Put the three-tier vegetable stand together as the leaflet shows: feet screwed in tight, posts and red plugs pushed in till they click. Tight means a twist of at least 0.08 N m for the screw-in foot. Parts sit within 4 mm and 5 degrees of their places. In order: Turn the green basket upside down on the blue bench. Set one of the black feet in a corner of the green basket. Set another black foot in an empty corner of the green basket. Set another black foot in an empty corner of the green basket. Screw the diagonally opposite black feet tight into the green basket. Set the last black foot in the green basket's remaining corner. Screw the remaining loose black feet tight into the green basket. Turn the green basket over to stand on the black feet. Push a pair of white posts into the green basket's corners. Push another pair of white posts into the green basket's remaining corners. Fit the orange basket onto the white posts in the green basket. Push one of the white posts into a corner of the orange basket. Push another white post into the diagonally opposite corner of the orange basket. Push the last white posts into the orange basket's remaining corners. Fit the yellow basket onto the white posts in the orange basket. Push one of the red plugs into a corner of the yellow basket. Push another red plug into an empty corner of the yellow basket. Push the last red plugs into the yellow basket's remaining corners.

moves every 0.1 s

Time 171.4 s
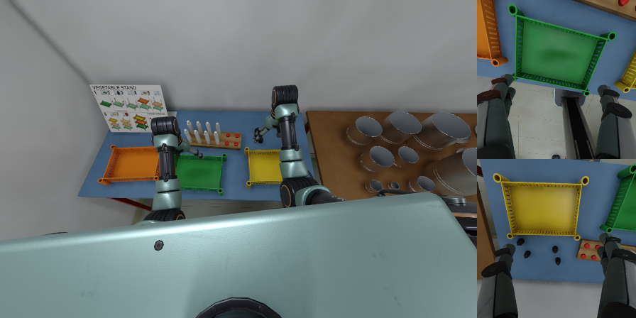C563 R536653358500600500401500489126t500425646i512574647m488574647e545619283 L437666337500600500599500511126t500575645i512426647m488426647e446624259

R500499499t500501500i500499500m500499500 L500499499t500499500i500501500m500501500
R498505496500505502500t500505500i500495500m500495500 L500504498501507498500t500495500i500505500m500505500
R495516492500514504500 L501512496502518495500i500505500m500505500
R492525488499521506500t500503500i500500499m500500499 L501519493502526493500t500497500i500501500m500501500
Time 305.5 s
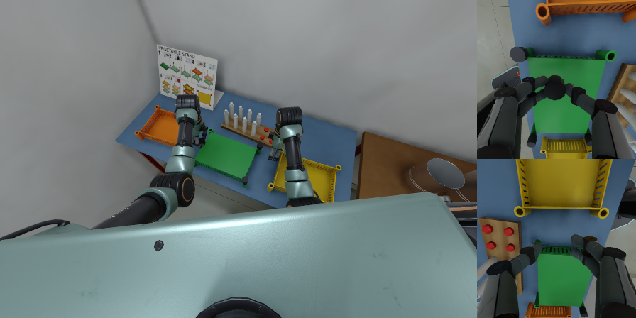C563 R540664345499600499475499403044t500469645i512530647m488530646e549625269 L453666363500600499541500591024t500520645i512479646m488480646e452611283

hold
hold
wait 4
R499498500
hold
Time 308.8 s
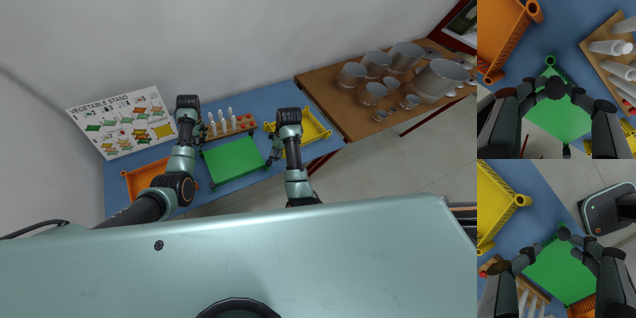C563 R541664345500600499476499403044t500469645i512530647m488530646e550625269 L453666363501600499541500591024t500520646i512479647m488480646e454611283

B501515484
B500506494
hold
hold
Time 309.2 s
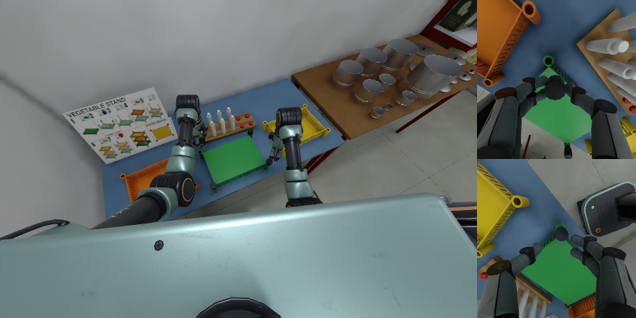C563 R541664345500600499476499403044t500469645i512530647m488530646e549625269 L453666363501600499541500591024t500520646i512479647m488480646e453611283

hold
hold
hold
hold
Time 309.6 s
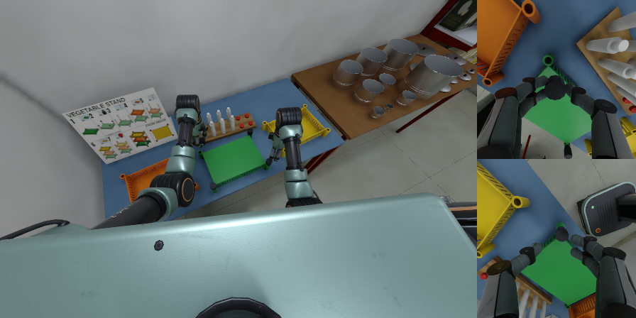C563 R541664345500600499476499403044t500469645i512530647m488530646e549625269 L453666363501600499541500591024t500520646i512479647m488480646e452611283

hold
hold
R497509498500499500500 L497508496500499500500
R494517497 L493517493
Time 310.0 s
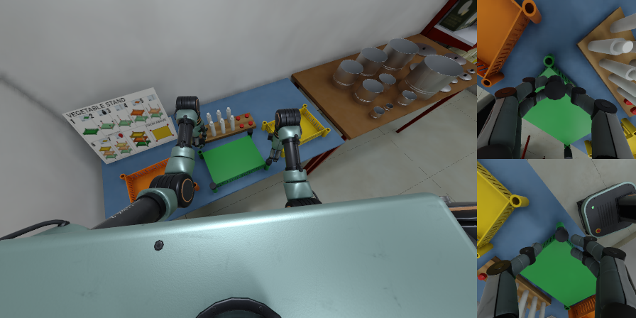C563 R540667345500600499477499403044t500469645i512530647m488530646e548625268 L452669362500600499540501592024t500520646i512479647m488480646e452611283

R494519497500498500500 L492520492500498500500
R494515498 L494515493
R496509498 L497508495
L499503497
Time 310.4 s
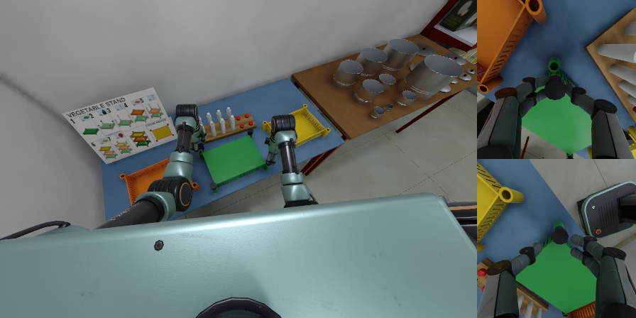C563 R538672344500600499478499402044t500469645i512530647m488530646e547625267 L450675360501600499539501592024t500520646i512479647m488480646e450613280

hold
L500499499
hold
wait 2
R500508497501497500500 L492502501
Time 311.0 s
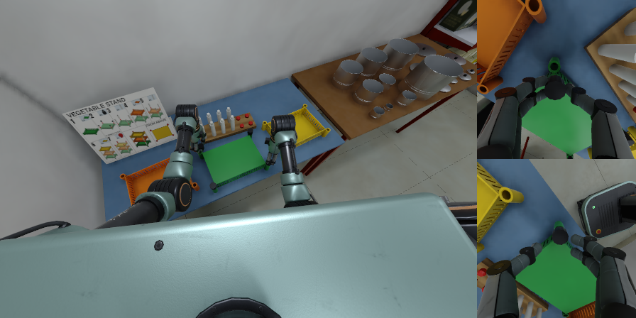C563 R538672344500600499478499402044t500469645i512530647m488530646e547625266 L450675360500600499539501592024t500520646i512479647m488480646e450613280

R500517495501494500500 L485506503
R500519495500495500500 L488509502
R500516497500497500500 L496510500
R500515497 L499509499
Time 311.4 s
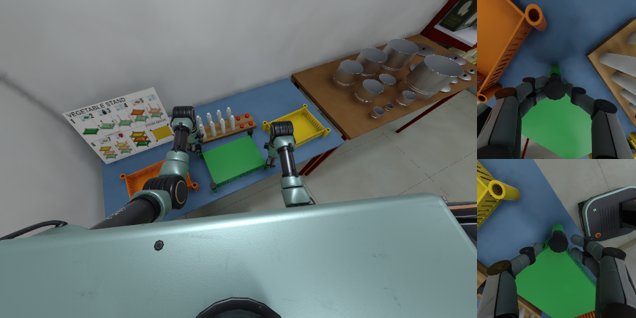C563 R538680343500600500485500401044t500469645i512530647m488530646e548626264 L446679361501600499539501592024t500520646i512479647m488480646e447613282

R500513498 L501508499
R500507499 L501508499
L500508499
R500499499 L499505499
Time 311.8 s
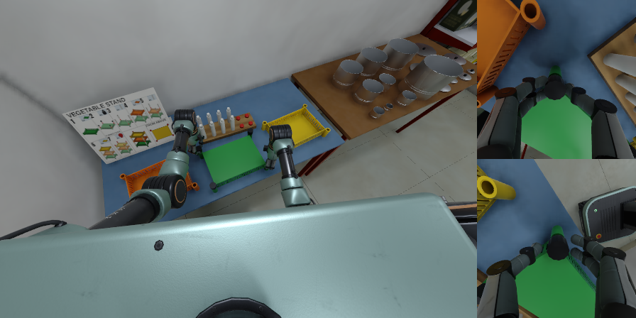C563 R538684343500600500485500401044t500469645i512530647m488530646e548626264 L446683361500600499539501592023t500520646i512479647m488480646e446612283

Lt500491497i500509498m500507498
Lt500490496i500510497m500508497
L500501498500499500500m500509497
hold
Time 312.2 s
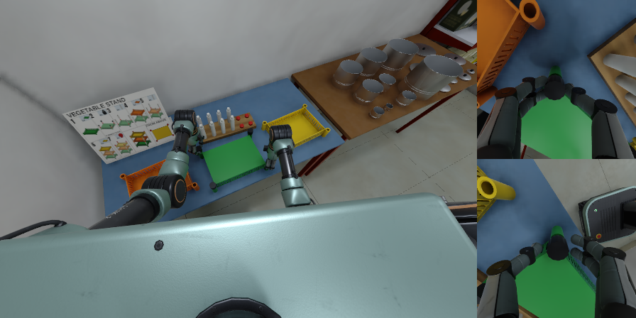C563 R538684343500600500485500401044t500469645i512530647m488530646e548626264 L445683361500600500538500592023t500520645i512479647m488480646e446612283

L500501498
L500501498500504500500
L500501498500523500500
L500501498500544500500
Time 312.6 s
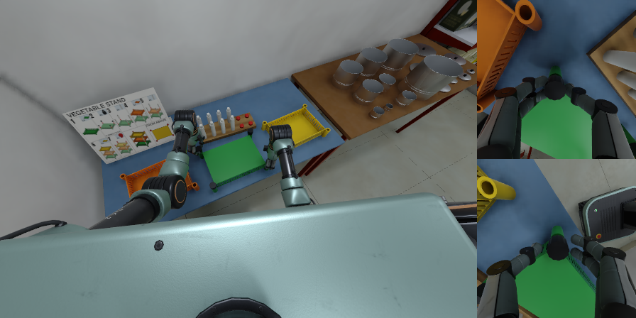C563 R538684343500600500485500401044t500469645i512530647m488530646e548626264 L446683361500600500551500586023t500520645i512479647m488480646e446612282

L500501498500553500500
L500501497500554500500
L500501497500554500500
L500501497500556500500
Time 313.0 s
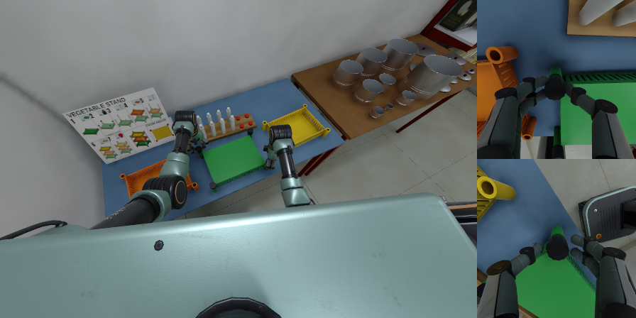C563 R538684343500600500485500401044t500469645i512530647m488530646e548626264 L446683361500600500597500523023t500520645i512479647m488480646e446613282

L500501497500556500500
L500501497500555500500
L499501497500555500500
L499501498500555500500
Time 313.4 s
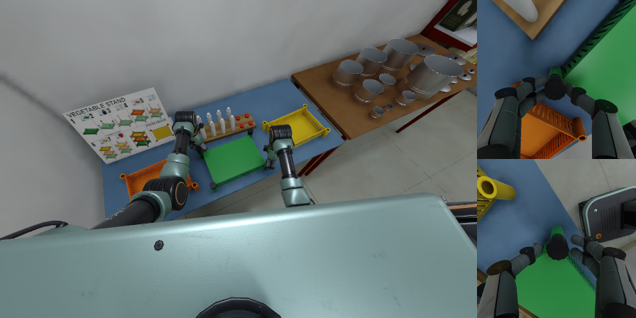C563 R538684343500600500485500401044t500469645i512530647m488530646e548626264 L446683360500600500588500453023t500520645i512479647m488480646e447613281

L500501498500555500500
L500501498500555500500
L500501498500556500500
L500501498499552500500t500492498i500508498m500506499
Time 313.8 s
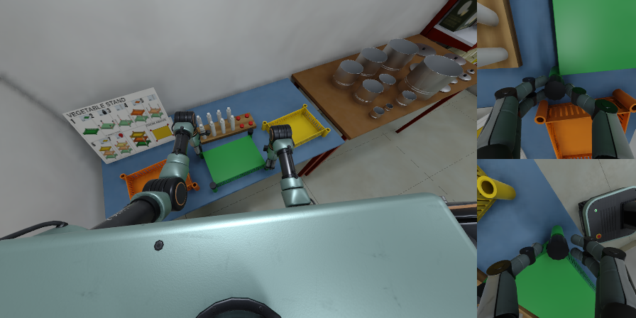C563 R538684343500600500485500401044t500469645i512530647m488530646e548626264 L445683360500600500516500401023t500520645i512479647m488480646e447613281

L500501498499533500500t500497499i500503499m500502499
Lt500501500i500499500m500499500
L501501497500502500500t500502500i500498500m500498500
Lt500503500i500497500m500497500
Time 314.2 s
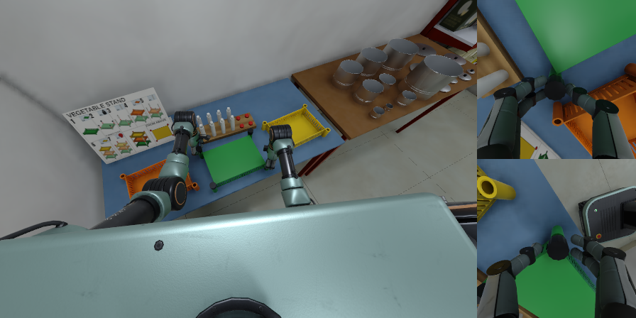C563 R538684343500600500485500401044t500469645i512530647m488530646e548626264 L445683360500600500487500401027t500522646i512477647m488479646e446613281

L501500498t500504500i500496500m500496500
Lt500505500i500496500m500494500
Lt500504500
Li500499500m500498501
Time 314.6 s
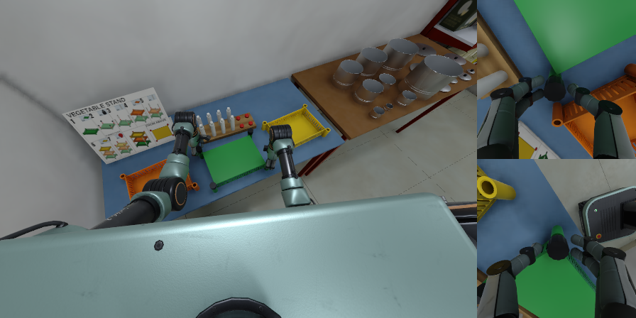C563 R538684343500600500485500401044t500469645i512530647m488530646e548626264 L445684360500600500487500401037t500527646i512473647m488473646e446613281

hold
L500499499500497500500
L500498499500479500500
L501498499500460500500
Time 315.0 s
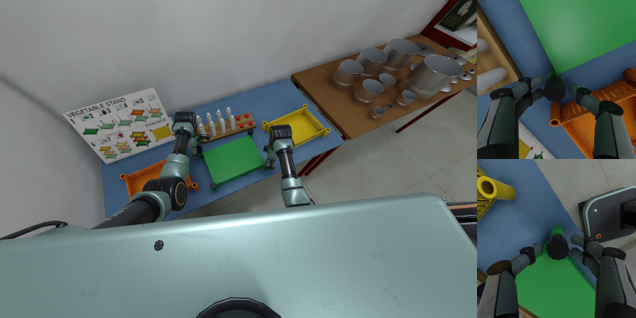C563 R538684343500600500485500401044t500469645i512530647m488530646e548626264 L445684360500600499500499400038t500528646i512473647m488473647e446613281

L501498499500451500500
L501499499500450500500
L500499499501450500500
L500499499501450500500
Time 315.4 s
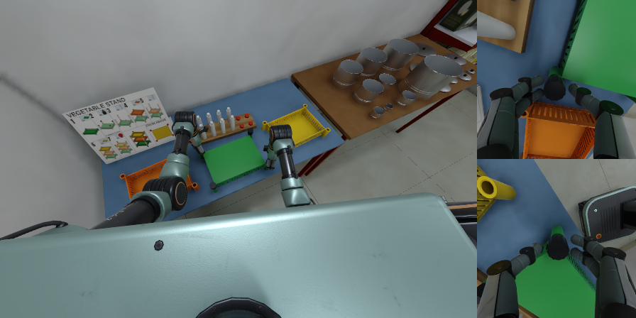C563 R538684343500600500485500401044t500469645i512530647m488530646e548626264 L446683360500600500568500427038t500528646i512473647m488473647e447613281

L500499499500450500500
L501499500500449500500
L500499500500449500500
L500499500500449500500
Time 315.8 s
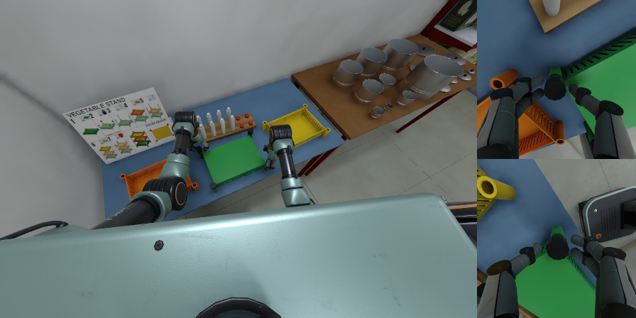C563 R538684343500600500485500401044t500469645i512530647m488530646e548626264 L446684360500600500599500484038t500528646i512473647m488473647e447613281

L500499500500450500500
L500499500500449500500
L500499499500449500500
L499499499500450500500
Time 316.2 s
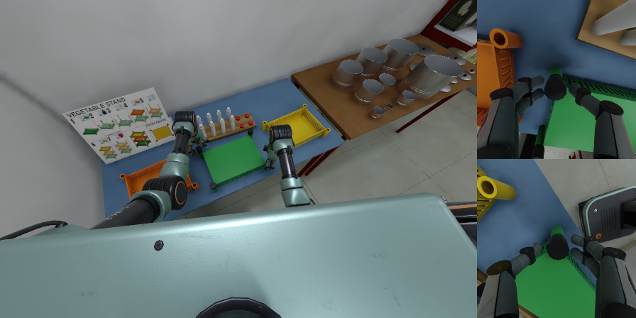C563 R538684343500600500485500401044t500469645i512530647m488530646e548626264 L446684360500600500583500556038t500528646i512473647m488473647e446613281

L499499499500449500500
L499499500500453500500
L500498500500470500500
L500498499
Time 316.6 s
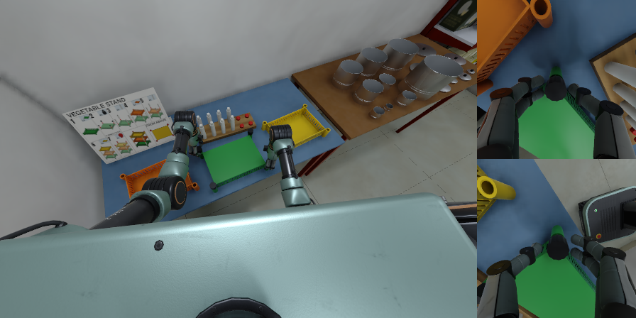C563 R538684343500600500485500401044t500469645i512530647m488530646e548626264 L445684361500600500526500596038t500528646i512473647m488473647e446613282

hold
L500499498500500500500
hold
Rt500504500i500496500m500496500 Lt500495500i500505500m500505500
Rt500512500i500488500m500488500 Lt500491500i500509500m500509500
